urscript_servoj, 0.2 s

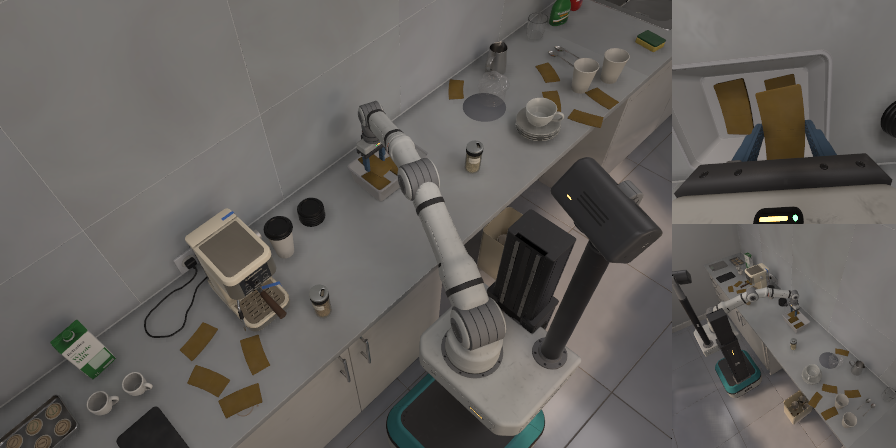R joints 113 61 46 0 74 158, -221 -675 101, 1 1 -100, 100 -2 1, 58. Torso joints 543. Base. Camera 647 333 1534, -33 -50 -80, -75 66 -11
servoj([1.9655, 1.0664, 0.7954, 0.0017, 1.2898, 2.7619])
rq_move(120)
set_torso([0.543])
set_base([0.000, 0.000, 0.0000])

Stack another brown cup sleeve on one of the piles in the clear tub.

servoj([1.9739, 1.0697, 0.9251, 0.0032, 1.1487, 2.7476])
rq_move(142)
set_base([0.000, 0.000, 0.0001])
